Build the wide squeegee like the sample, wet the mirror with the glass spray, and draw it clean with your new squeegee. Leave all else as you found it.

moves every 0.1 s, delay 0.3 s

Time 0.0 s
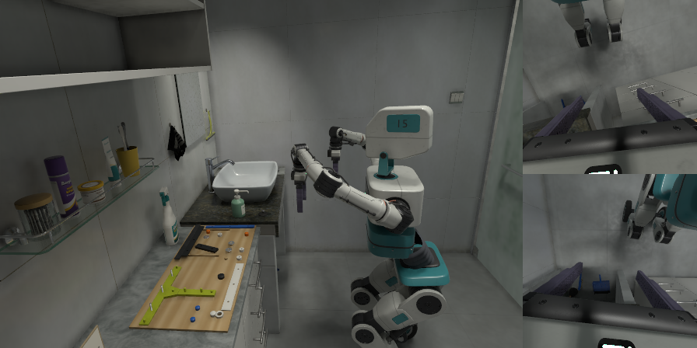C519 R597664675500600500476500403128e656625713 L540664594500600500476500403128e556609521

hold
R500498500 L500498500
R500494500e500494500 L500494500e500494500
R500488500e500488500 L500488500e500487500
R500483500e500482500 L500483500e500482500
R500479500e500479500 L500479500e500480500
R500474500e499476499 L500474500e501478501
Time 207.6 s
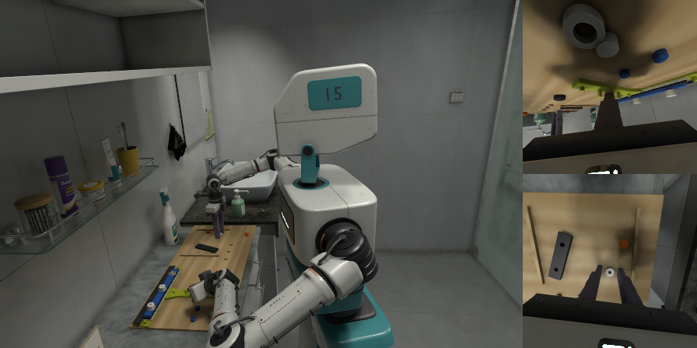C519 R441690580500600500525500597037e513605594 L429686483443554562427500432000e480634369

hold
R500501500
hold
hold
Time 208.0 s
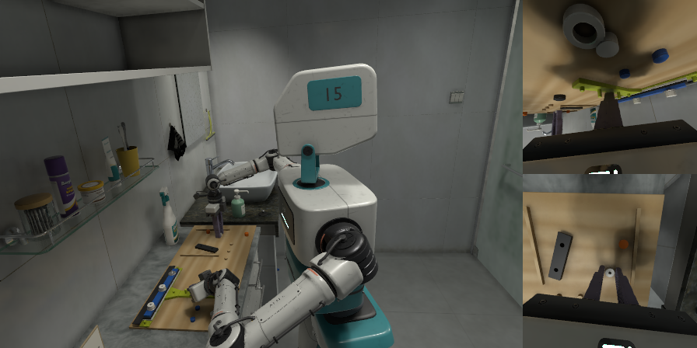C519 R441690580500600500525500597021e512606594 L429686483443554562427500432000e480634369

R500499500500500500492
R500496500
R499487501
R499479500
R499471499500499500500
R498466498500498500500
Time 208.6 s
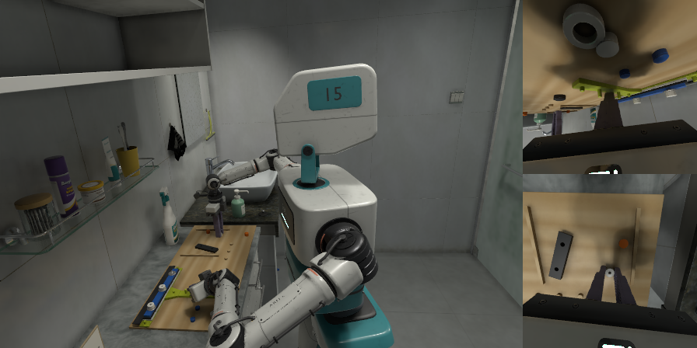C519 R441689580500600500525500597021e513605594 L429686483443554562427500432000e480634369

R495468492500494499500
R491473483500489499500
R486483471500482499500
R482491461500476500500
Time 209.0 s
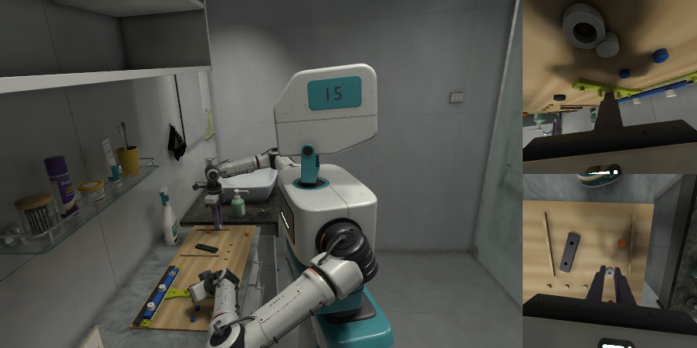C519 R441677580499600500523500597021e514604594 L429686483443554562427500432000e480634369

R479497454500471500500e468499489 Le499499501
R476499451499468500500
R475499449499467500500
R477501449500467500500
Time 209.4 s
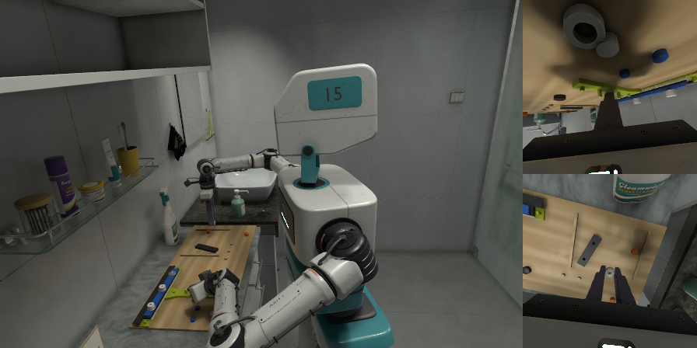C519 R436669571500600500503500600021e506605592 L429686483443554562427500432000e480634369

R476501449500467500500
R476501449499467500500
R476501449499468501500
R476501450500468501500e466497468
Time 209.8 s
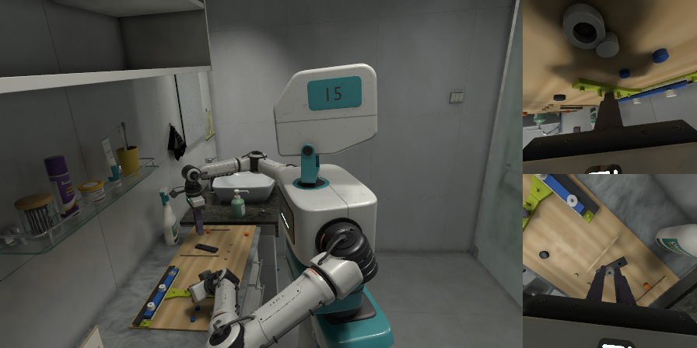C519 R425668546500600500450500587021e489605585 L429686483443554562427500432000e480634369

R476501451500468501500
R477503453500470500500
R482508462499475500500
R486513472499481501500
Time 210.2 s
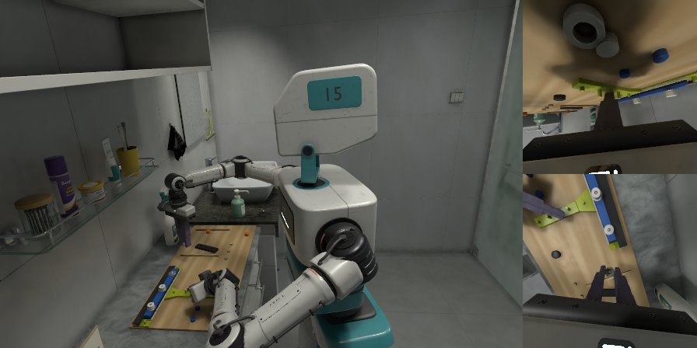C519 R414668524500600500415500553021e472605571 L429686483443554562427500432000e480634369

R491518484500489501500
R496520492500495500500
R498516497
R499512500
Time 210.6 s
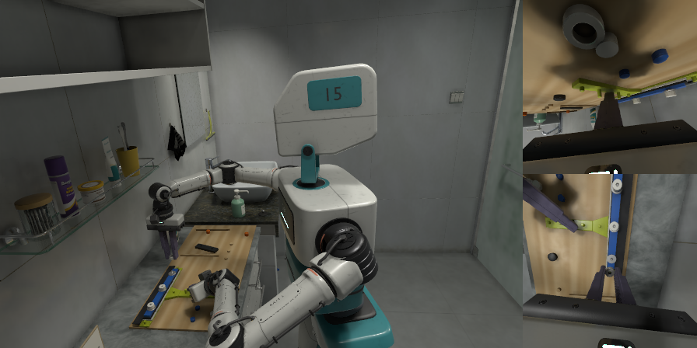C519 R406671507500600500401500517021e462606558 L429686483443554562427500432000e480634369

R500507501
hold
R499501500
hold
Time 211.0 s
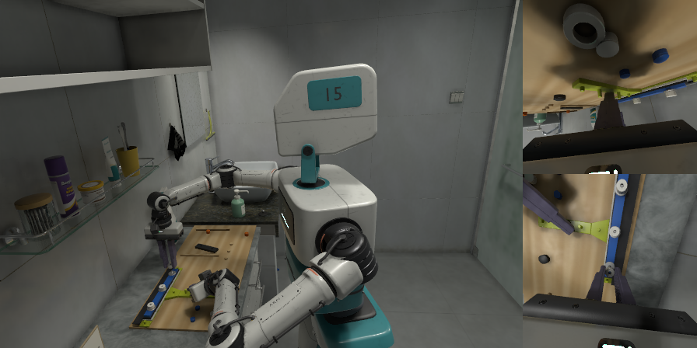C519 R405678505500600500401500512021e461609556 L429686483443554562427500432000e480634369

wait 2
R500501500
R500503499
R500504499500499500500
R500505499
R500506500
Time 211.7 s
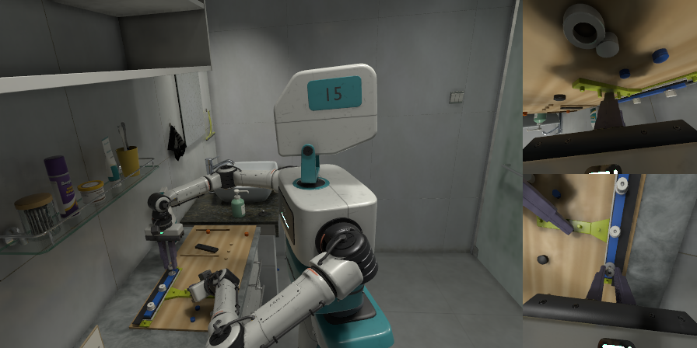C519 R405679505500600500401500513021e461609556 L429686483443554562427500432000e480634369

R499507500
R499506500
R499506500
R499505500
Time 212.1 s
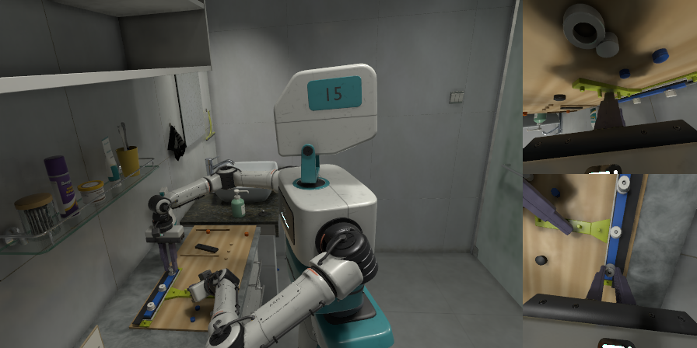C519 R405681505500600500401500512021e461610556 L429686483443554562427500432000e480634369

R499505500
R499504501
hold
hold
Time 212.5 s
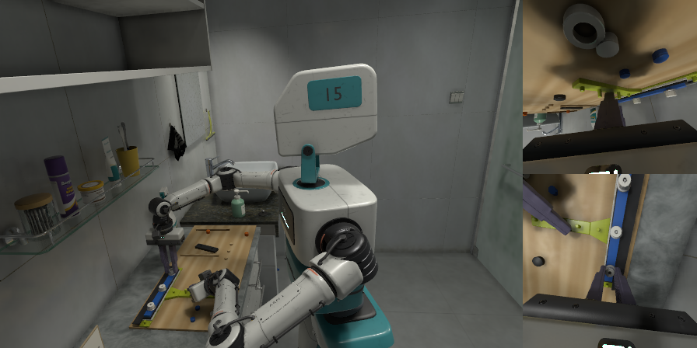C519 R405683505500600500401500512021e461611555 L429686483443554562427500432000e480634369

R499505501500522500500
R499505501500544500500
R499505501500552500500
R499505500500553500500
R500505500500553500500
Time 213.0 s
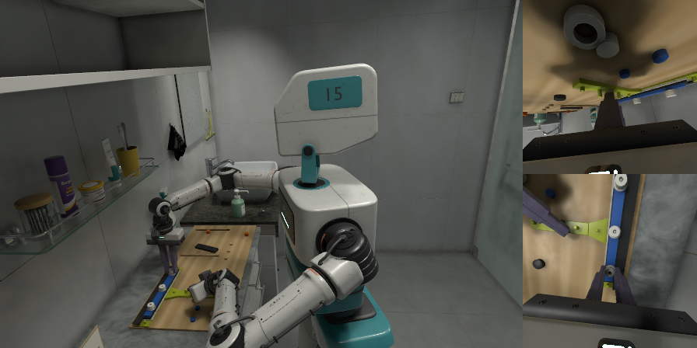C519 R405683505500600500403500524021e461611555 L429686483443554562427500432000e480634369

R500505500500553500500
R500505500500553500500
R500505500500553500500e500500500
R500505500500553500500e500500500
